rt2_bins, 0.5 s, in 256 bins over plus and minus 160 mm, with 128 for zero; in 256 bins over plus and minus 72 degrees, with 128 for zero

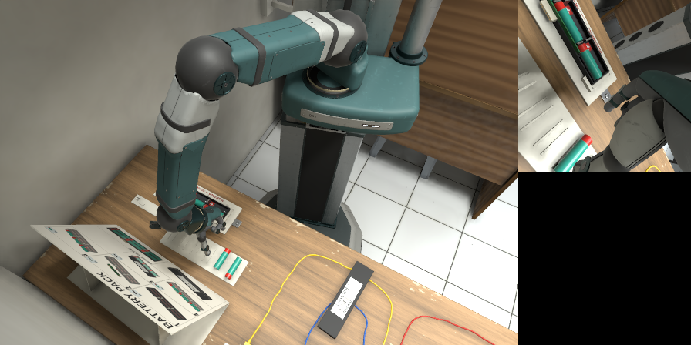R 375 -233 873, 27 22 -94, -96 17 -23, 51, tips 15 2 124, 15 91 126, 7 44 74. Base. Camera 756 -7 1832, -54 -14 -83, -22 98 -2

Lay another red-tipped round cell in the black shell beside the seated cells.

0 147 143 116 125 149 116 120 128 128 128 128 128 128 128 128 128 128 128 128
